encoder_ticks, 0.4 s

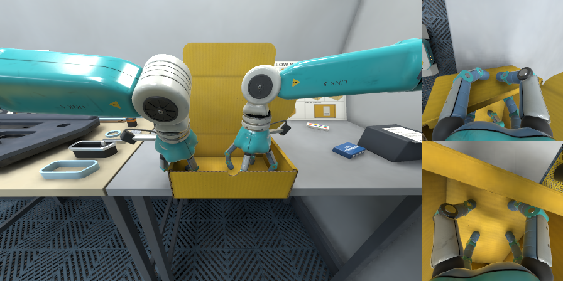R joints 69 30 -76 84 -105 80 94, 464 -96 835, 0 0 -100, -90 44 0, 76, tips 0 -45 123, 42 0 123, 0 45 123, -45 0 123. L joints 66 28 -76 103 -140 89 137, 467 78 865, 47 8 -88, 56 74 37, 30, tips 0 17 117, 16 0 121, 0 -26 120, -23 0 120. Torso joints 467. Base. Head 0 29. Camera 164 0 1088, 88 0 -48, 0 -100 0
2836,2387,1180,3006,848,2956,3121,76,0,-45,123,42,0,123,0,45,123,-45,0,123,2795,2369,1178,3222,455,3065,3612,30,0,17,117,16,0,121,0,-26,120,-23,0,120,467,0,0,2048,2049,2374

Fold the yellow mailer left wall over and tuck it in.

2824,2387,1173,3006,838,2942,3125,77,0,-45,123,48,0,125,0,46,124,-42,0,123,2796,2368,1179,3221,455,3066,3611,0,0,13,115,-16,0,99,0,-5,110,4,0,105,466,0,0,2048,2047,2374
